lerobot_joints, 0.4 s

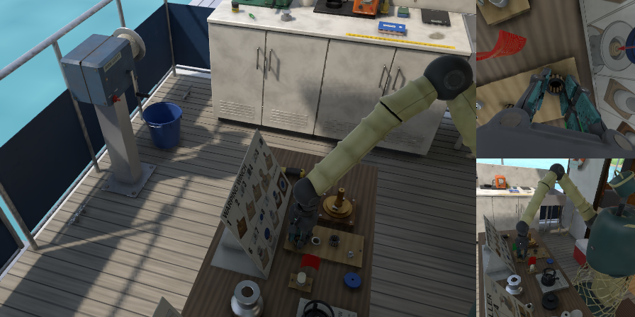R joints 139 14 22 108 -38 -43 -19, 716 -138 857, 1 0 -100, 85 -53 0, 29. Torso joints 510. Camera 654 686 1960, 24 -70 -68, -95 -32 0
{"j1.pos": 139.1, "j2.pos": 14.5, "j3.pos": 22.4, "j4.pos": 107.5, "j5.pos": -38.4, "j6.pos": -42.8, "j7.pos": -19.0, "grip.pos": 25, "t1.pos": 510.2}

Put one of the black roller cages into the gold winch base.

{"j1.pos": 139.3, "j2.pos": 14.7, "j3.pos": 22.6, "j4.pos": 107.6, "j5.pos": -38.6, "j6.pos": -43.2, "j7.pos": -18.7, "grip.pos": 0, "t1.pos": 510.4}
